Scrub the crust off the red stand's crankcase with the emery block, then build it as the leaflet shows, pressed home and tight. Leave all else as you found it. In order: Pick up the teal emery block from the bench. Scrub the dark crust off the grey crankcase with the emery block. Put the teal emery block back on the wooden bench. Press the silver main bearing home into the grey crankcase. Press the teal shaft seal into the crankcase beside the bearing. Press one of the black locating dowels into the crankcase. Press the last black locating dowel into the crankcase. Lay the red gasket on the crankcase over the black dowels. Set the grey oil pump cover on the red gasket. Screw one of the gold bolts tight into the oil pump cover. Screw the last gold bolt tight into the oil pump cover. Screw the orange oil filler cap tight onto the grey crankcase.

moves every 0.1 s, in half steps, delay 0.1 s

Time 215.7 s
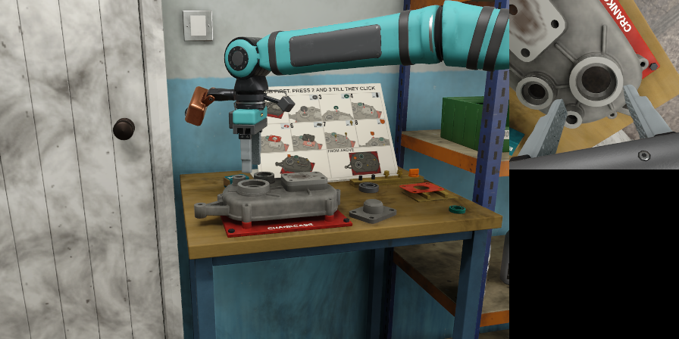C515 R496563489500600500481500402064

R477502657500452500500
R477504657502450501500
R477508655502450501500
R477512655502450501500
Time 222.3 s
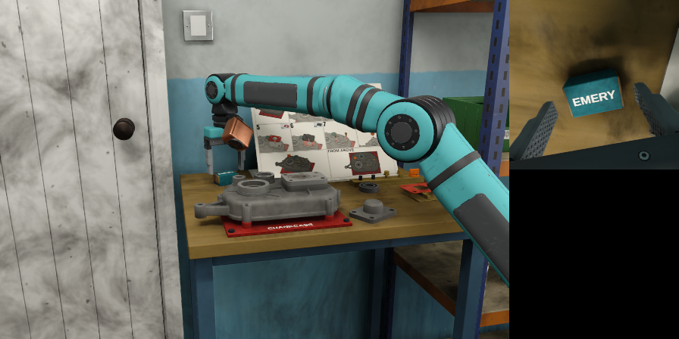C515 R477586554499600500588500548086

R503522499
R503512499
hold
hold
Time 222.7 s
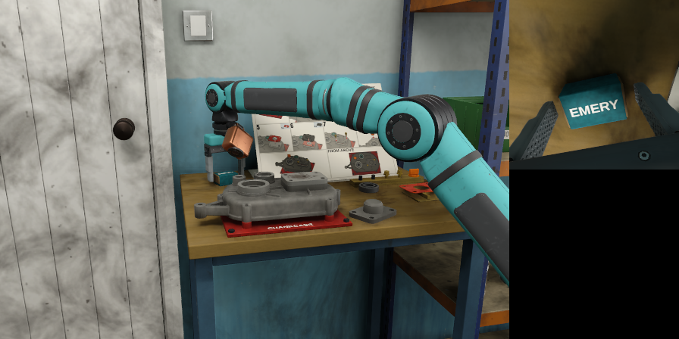C515 R477589554499600500588500548086

hold
hold
R503496499500500500460
R503496499500500500460
R503496499500500500460
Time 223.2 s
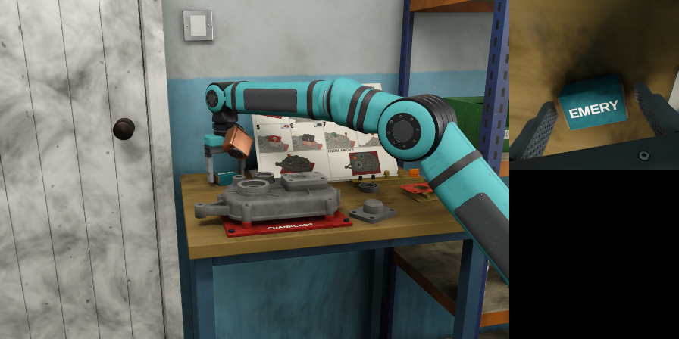C515 R477590554499600500588500548078

R503496499500500500490
R503494499500500500490
R502482501500502500490
R503462499
R505426498500506500500
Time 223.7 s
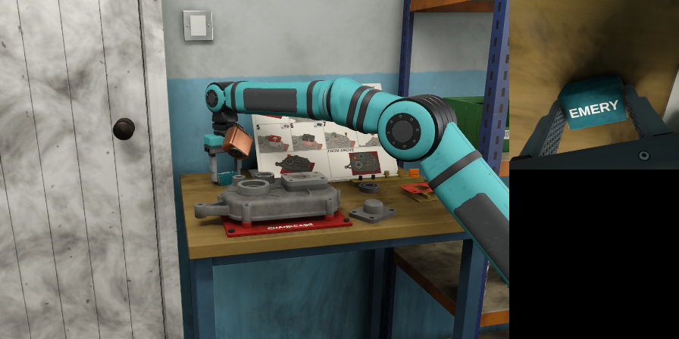C515 R477589554500600500588500548062

R507390492500508500500
R513364481500510500500
R519350471500512500500
R532352452500512500500
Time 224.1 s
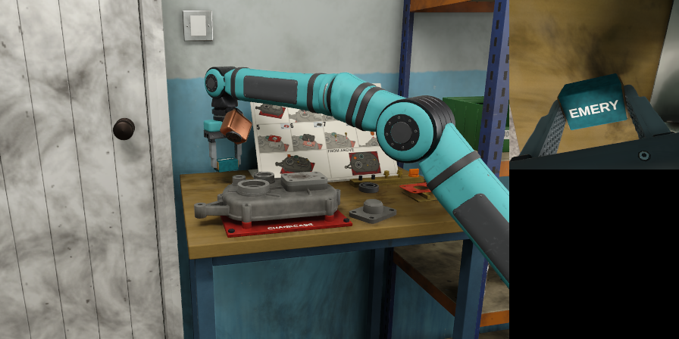C515 R478577554500600500589500545062

R543362430500512500500
R558390406500512500500
R567418386500514500500
R577454372500514500500
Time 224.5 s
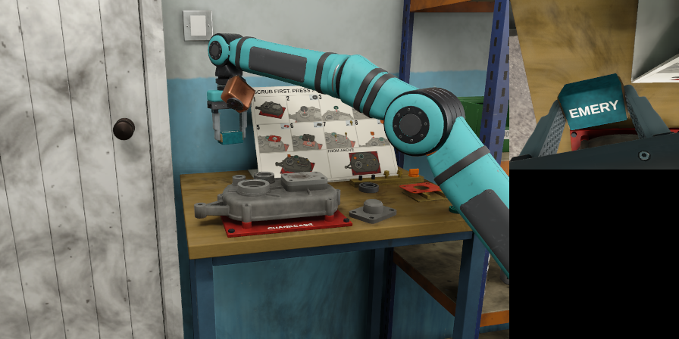C515 R483556545500600500592500539062

R582480363500514500500
R587500361500512500500
R591510362497512501500
R596514366497512501500
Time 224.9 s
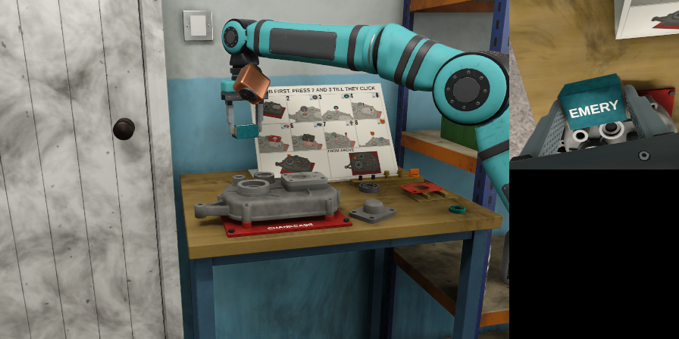C515 R494551526500600501594500533062

R601518370497514501500
R608520374498514499500
R613522383500514500500
R610528399500512500500
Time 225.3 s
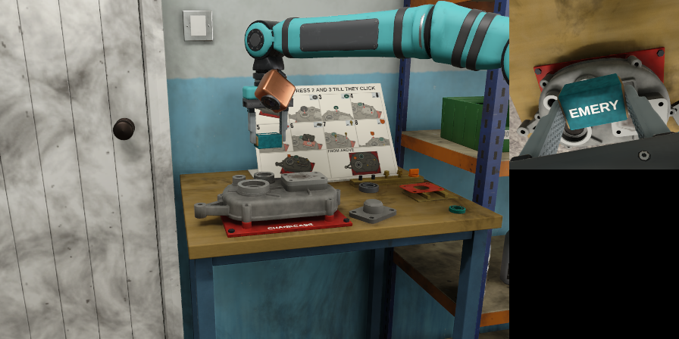C515 R509554507499600500596500526062

R599534416500510500500
R571538442498508499500
R544536465
R523526483
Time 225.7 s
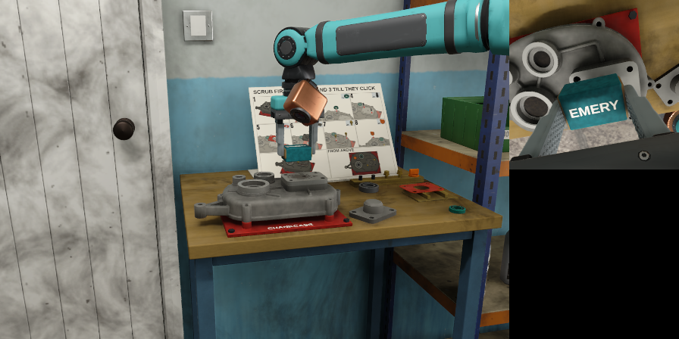C515 R525560492499600500598501520062

hold
hold
hold
hold
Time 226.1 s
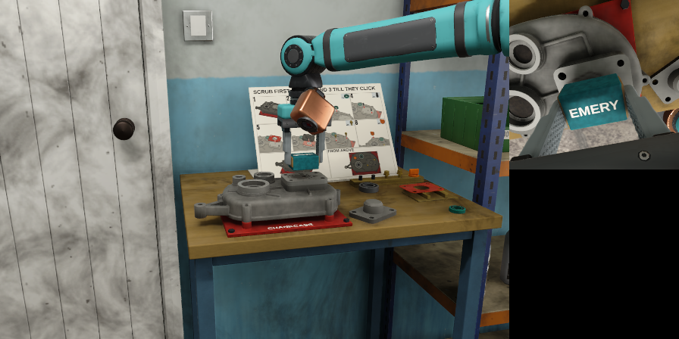C515 R526563491500600500598500520062

R502506501
R502516501500502500500
R504524501
R504528501
R504526499
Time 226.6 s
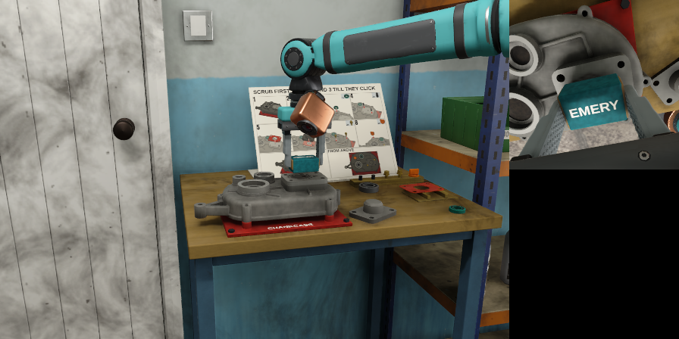C515 R526565491500600500598500519062

R506520500
R528512505
R549508511
R541508504
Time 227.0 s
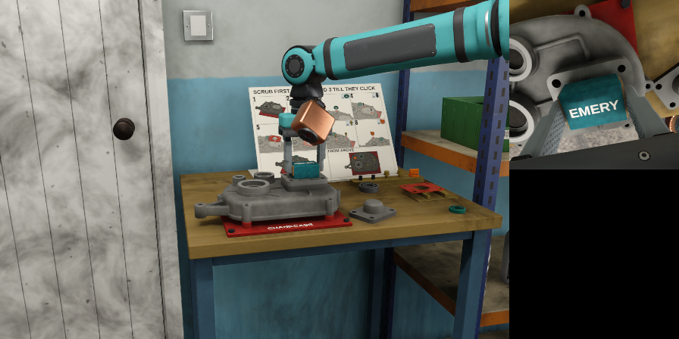C515 R527568491500600500598500519062

R516508491
R469508481
R434508477
R424508486
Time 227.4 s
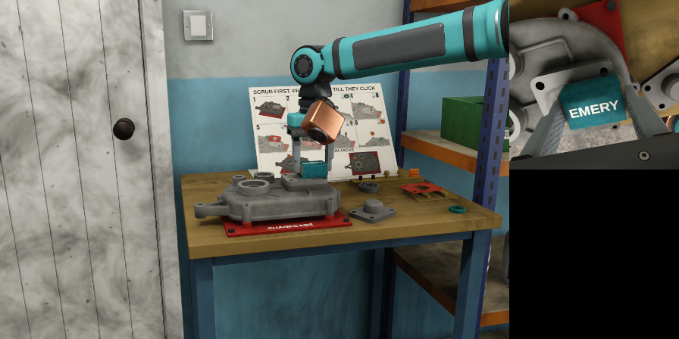C515 R531568492500600500598500519062

R439508500
R485508514
R531508521
R566508519
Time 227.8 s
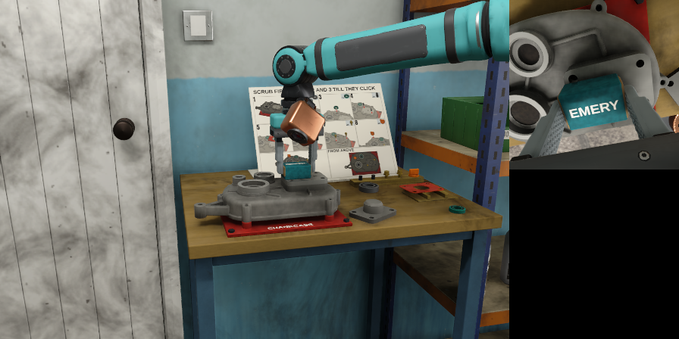C515 R522568491500600500598500519062

R581508511
R558508497
R522508485
R472508477
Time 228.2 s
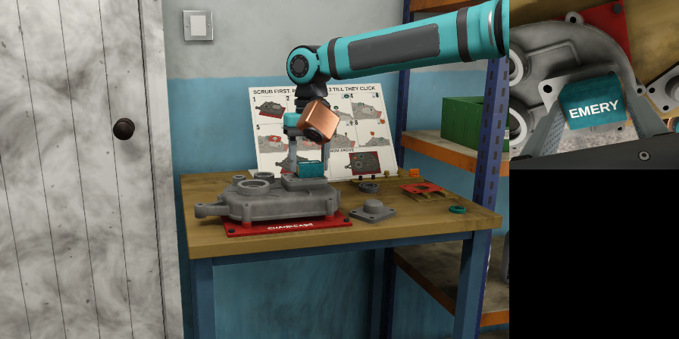C515 R531568493500600500598500519062

R436508476
R424508486
R439506500
R483506513
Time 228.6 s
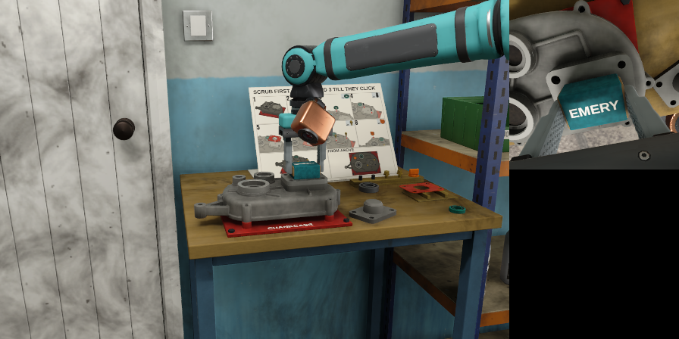C515 R525568490500600500598500519062

R529506521
R567506519
R583506512
R561506496
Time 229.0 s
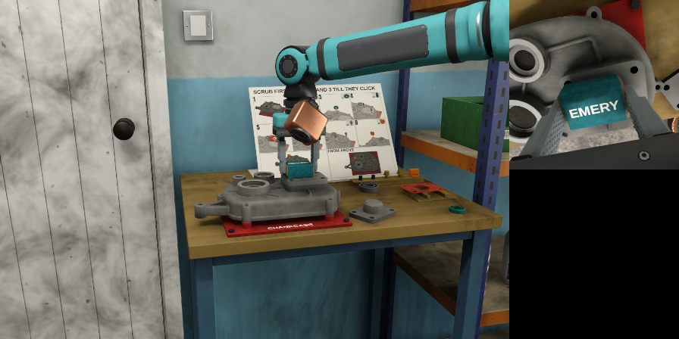C515 R525568492500600500598500519062

R523506483
R471506475
R434506477
R424506486
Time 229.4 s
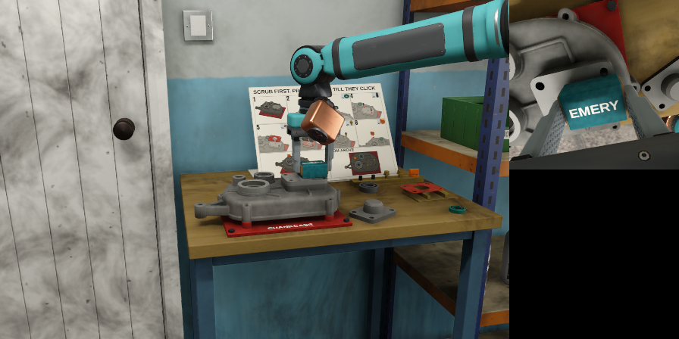C515 R530568491500600500598500519062

R439506500
R485506514
R531506521
R567506519
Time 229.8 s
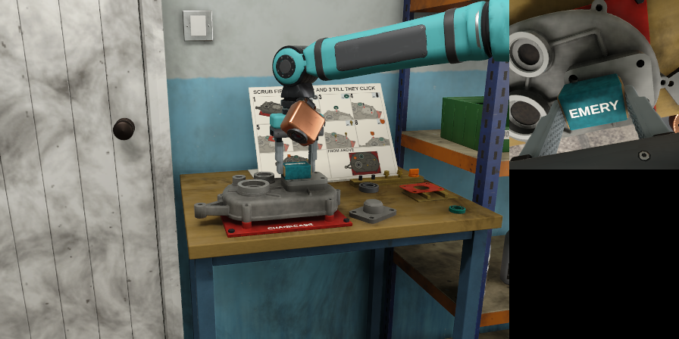C515 R522568490500600500598500519062

R581506511
R560506498
R523506483
R473506476
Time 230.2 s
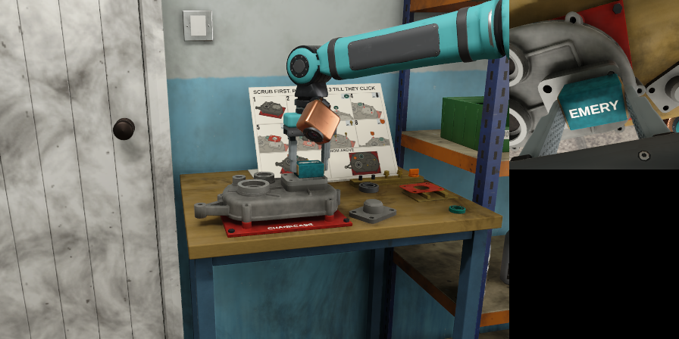C515 R532568493500600500598500519062

R434506477
R424506486
R439506500
R485506512
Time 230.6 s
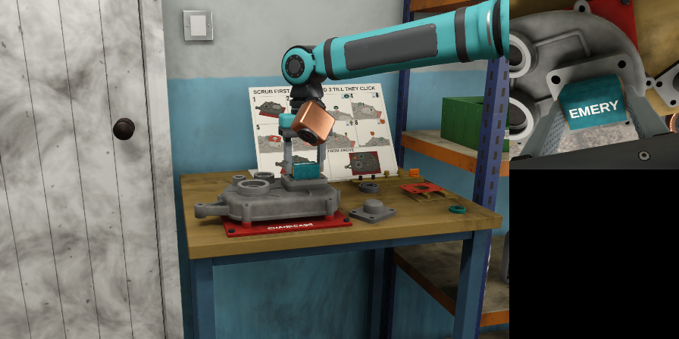C515 R524568490500600500598500519062

R524506521
R540496518
R533486509
R520466498
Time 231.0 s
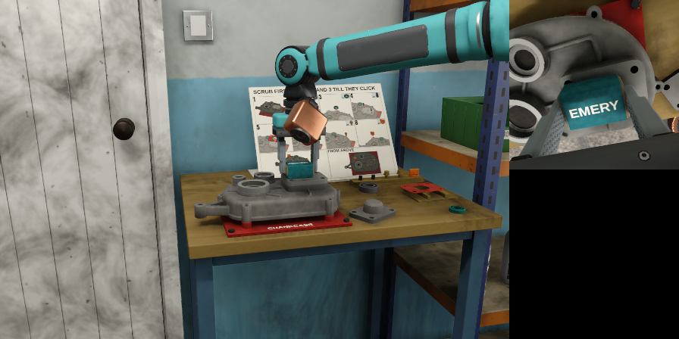C515 R525568492500600500598500519062

R510448491
R506444489
R505454491
R504470495
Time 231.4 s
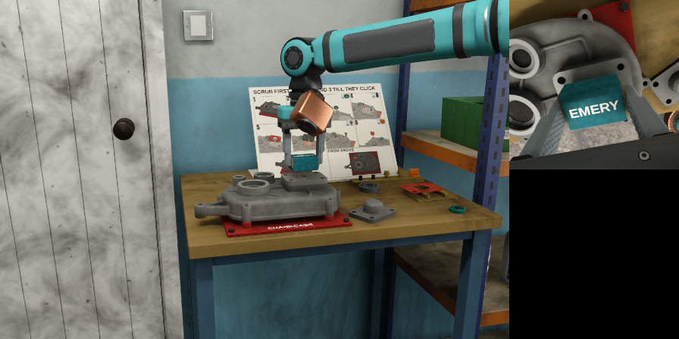C515 R527562492500600500598500519062

hold
hold
hold
hold
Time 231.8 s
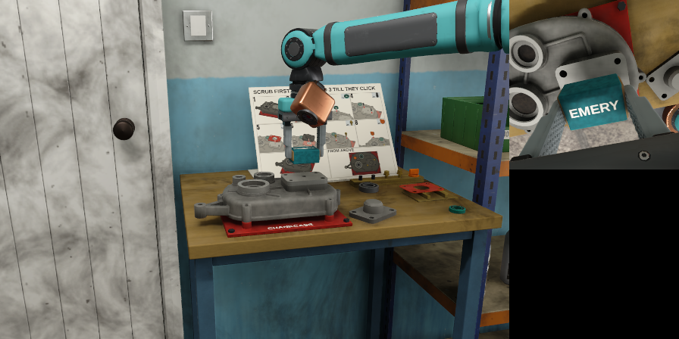C515 R527559491500600500598500519062

R495492507
R485486520500498500500
R464486549500494500500
R442488575500490500500
R423498600500488500500
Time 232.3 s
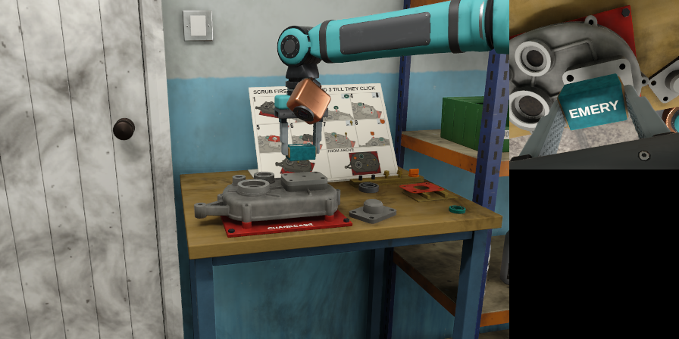C515 R523557496500600500598500521062

R412504613502486501500
R405510619502486501500
R405512621502484501500
R405518621502484501500
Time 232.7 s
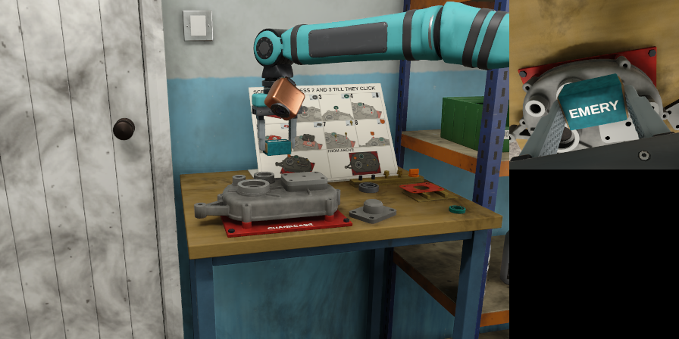C515 R510558511500600500596500527062

R406524622502484501500
R407532620502484501500
R408542616502484501500
R412558611500484500500
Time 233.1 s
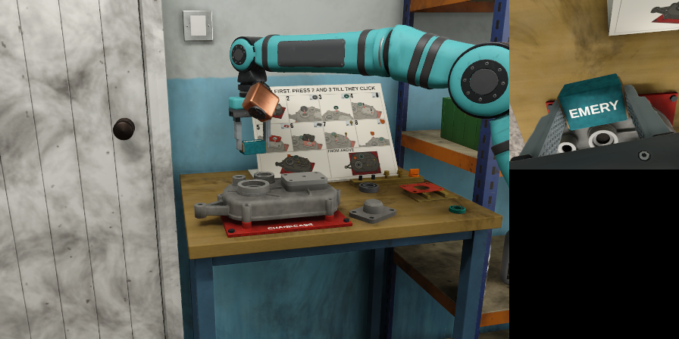C515 R494563531500600500593500536062

R419576603499484502500
R434596585499486502500
R449608567501486503500
R468602542502488501500
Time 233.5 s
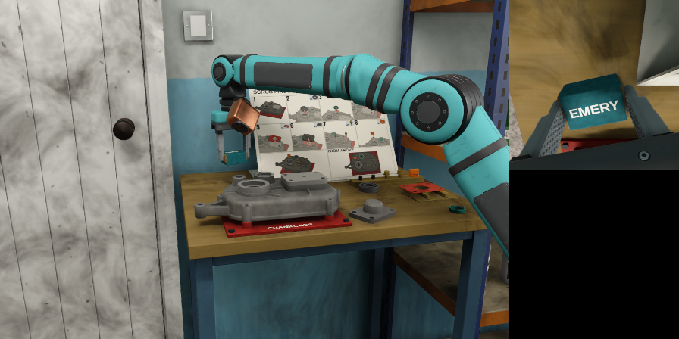C515 R483574544500600499591500542062

R483586524502490501500
R494564511
R501542504
R502524501
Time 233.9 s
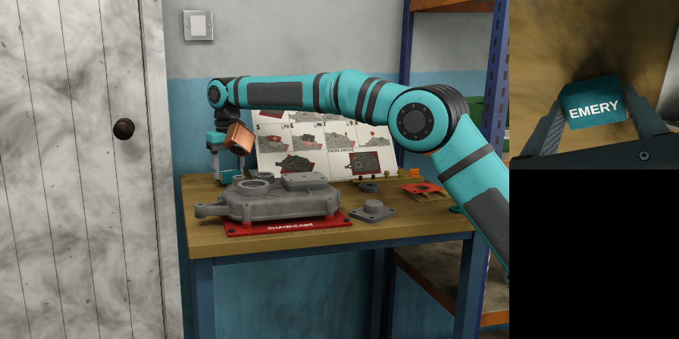C515 R480588548500600500588500547062

hold
R503502499
hold
hold
R503498499500500500510
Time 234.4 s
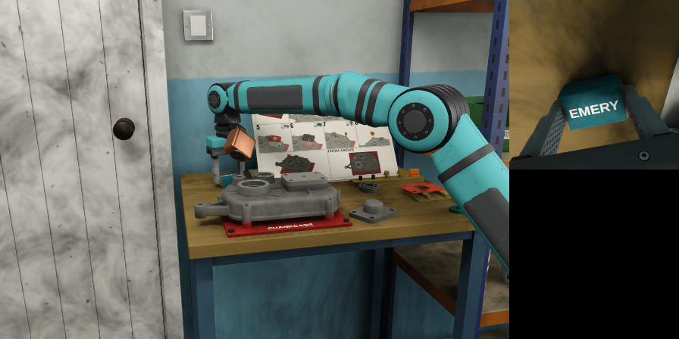C515 R480590548500600500588500547062

hold
R503496499
hold
R503488499
R503476499
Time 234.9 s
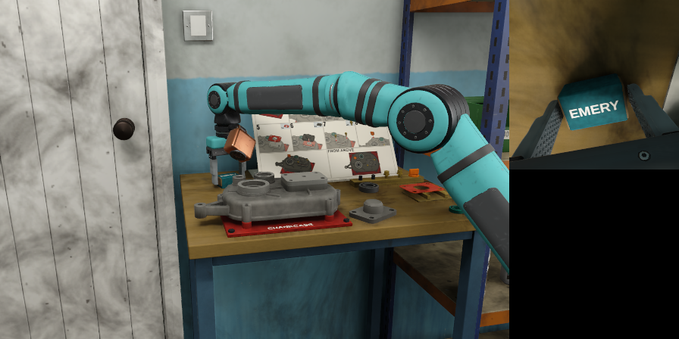C515 R480590548500600500588500547072

R504454499500506500500
R504428499500514500500
R507402498500526500500
R512384496500538500500
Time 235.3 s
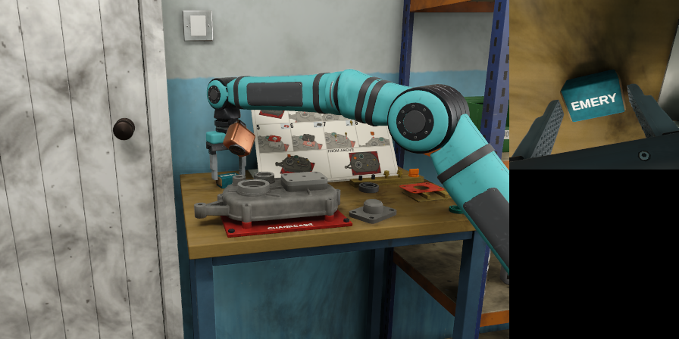C515 R480585548500600500589500545072

R522372493500546500500
R532370486500552500500
R550376477499552502500
R571390468499554502500
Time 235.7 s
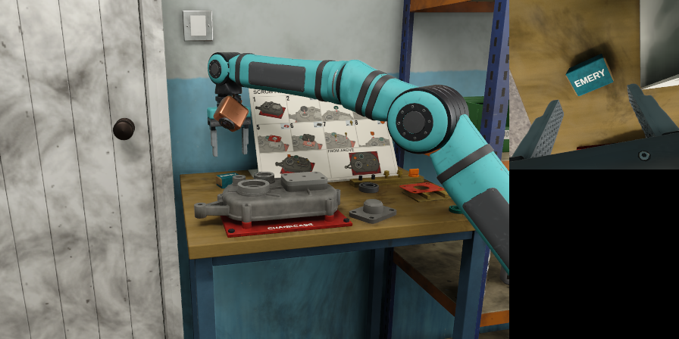C515 R483565547500600500598500522072

R592414460499552502500
R608446453500554500500
R618478448500552500500
R623506446500554500500
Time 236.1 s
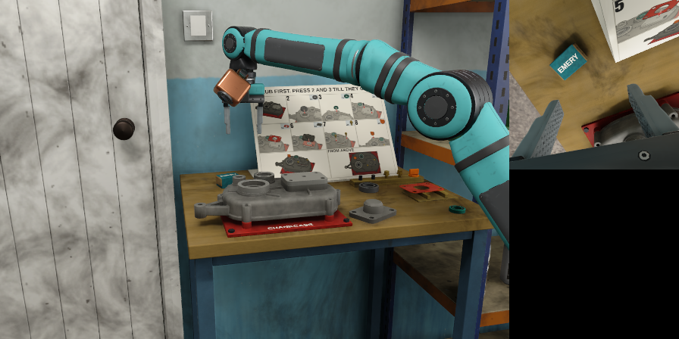C515 R495553542500600500600500494072

R627524447500552500500
R627534451500552500500
R626540455500552500500
R628542462500554500500
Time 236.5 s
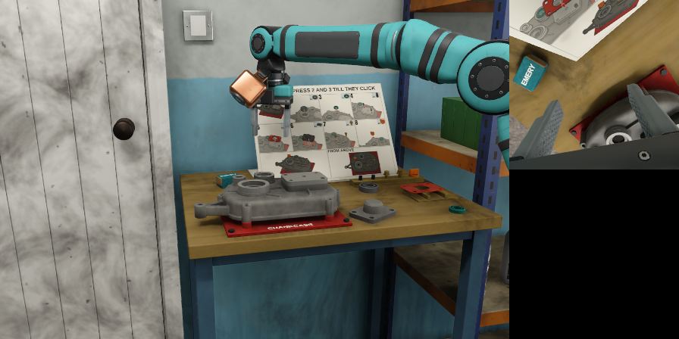C515 R511556535500600500596500471072

R630542467498554499500
R630544473498554499500
R631544482500552500500
R630546491500552500500
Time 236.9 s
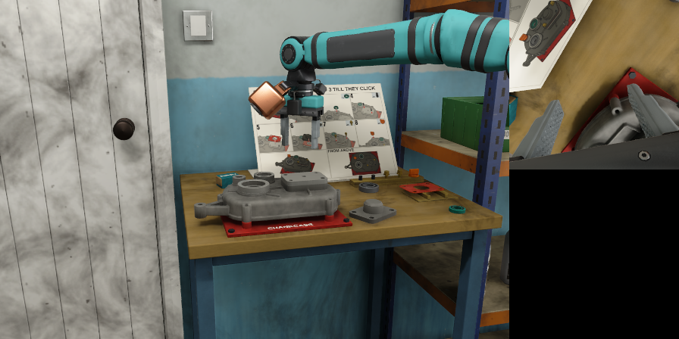C515 R530562530500600500584500446072

R630546499500552500500
R629546507500554500500
R629548511500554500500
R628550515500554500500
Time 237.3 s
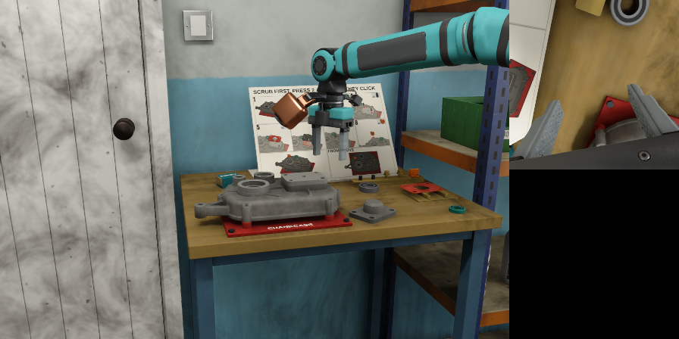C515 R552571530499600500563500423072

R622554515500550500500
R612554514500548500500
R589552512501540498500
R561546507501530498500
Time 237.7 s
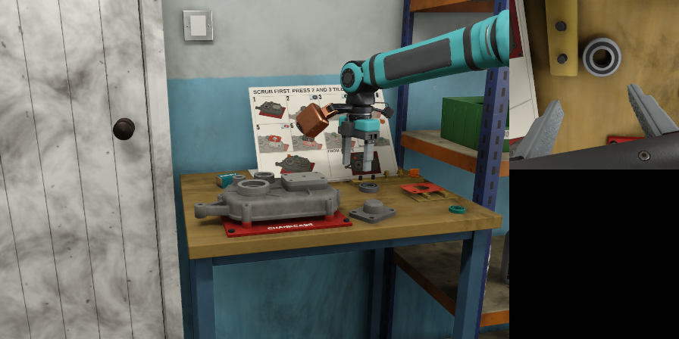C515 R568578533499600500544500410072

R535534504501518498500
hold
hold
hold
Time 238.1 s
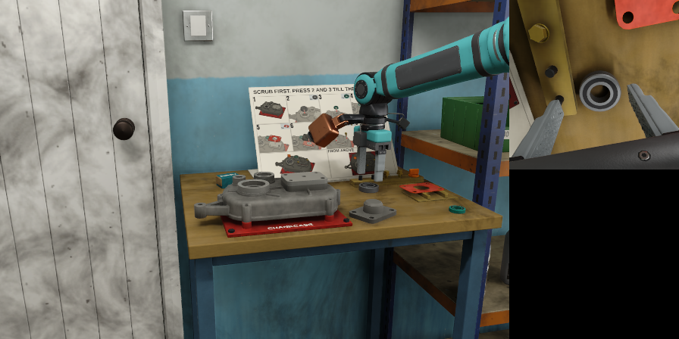C515 R575584534500600500531500405072

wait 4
R499498497
hold
hold
R498504493500506500500
R496512488500512500500
R495522485500516500500
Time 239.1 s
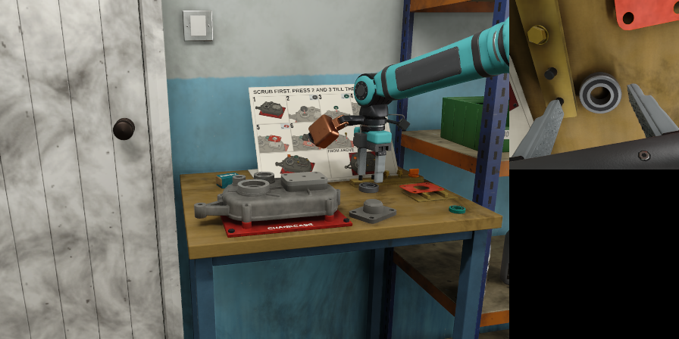C515 R575585534500600500531500405072

R496528486500514500500
R498532489500510500500
R499536491
R500536494
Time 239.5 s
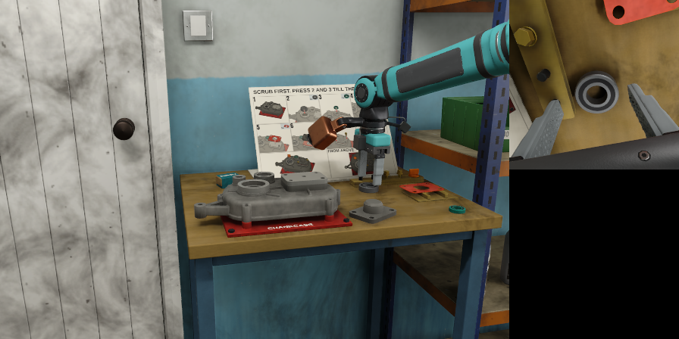C515 R575586533499600503523503403073

R500536494
hold
hold
R501518492
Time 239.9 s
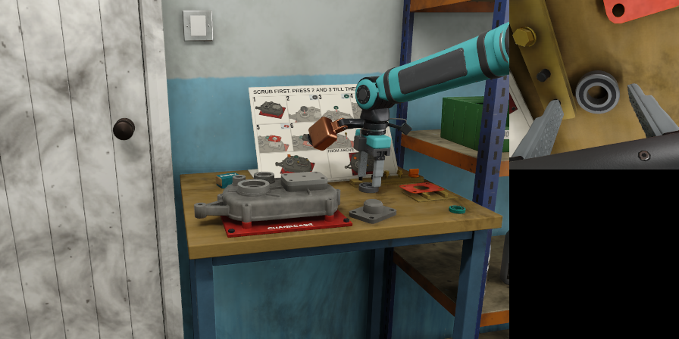C515 R575586533498600506523506403073

R501502492
R501488492
R503480492486496497500
R503478492490472499500
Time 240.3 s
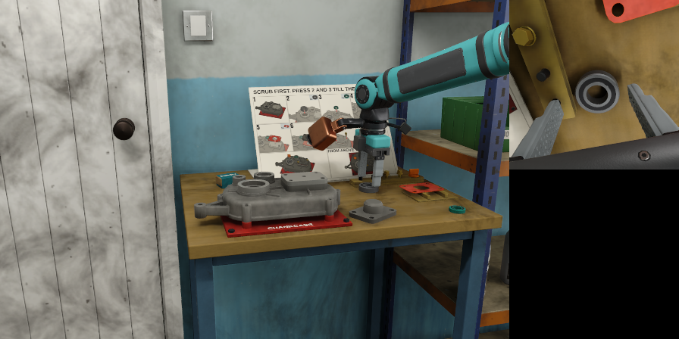C515 R574586533499600504522504403073

R502482494494440498500
R501488496498404499500
R501494498498380499500
R501496498500370500500
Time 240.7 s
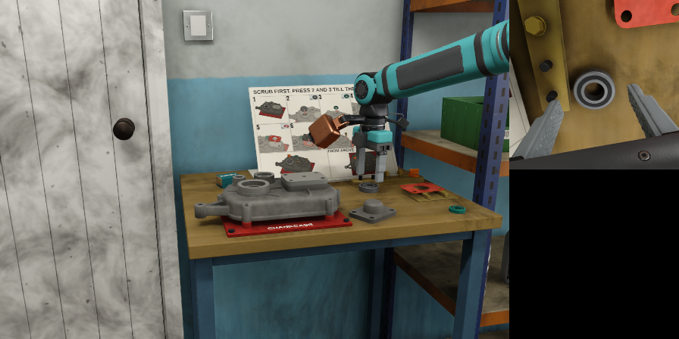C515 R575584532500600501544501410072

R501498498500374500500
R501506498500400500500
R501514498500430500500
R501526498
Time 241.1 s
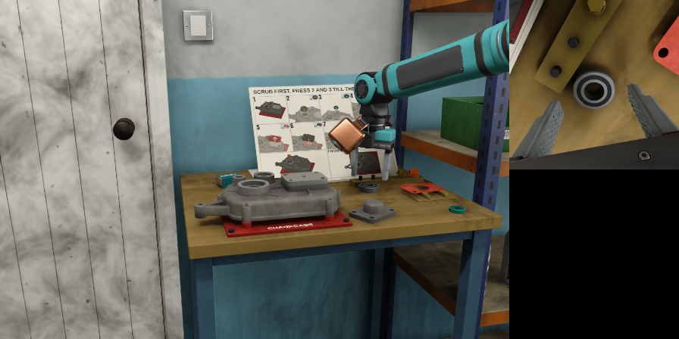C515 R575584532499600500589501454072

R501532498501482498500
R501532498
R501528498
R501518498500500500500
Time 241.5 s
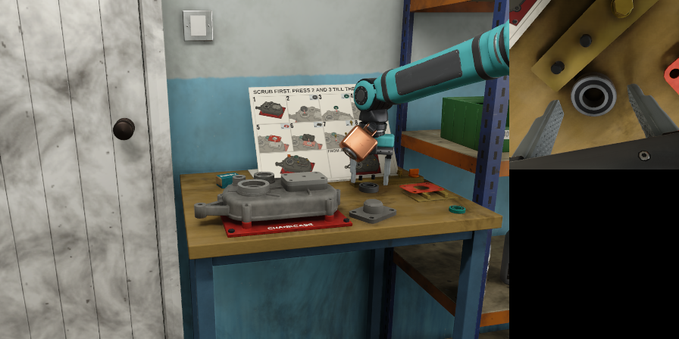C515 R575588532500600500595500470072

hold
R501502498
hold
hold
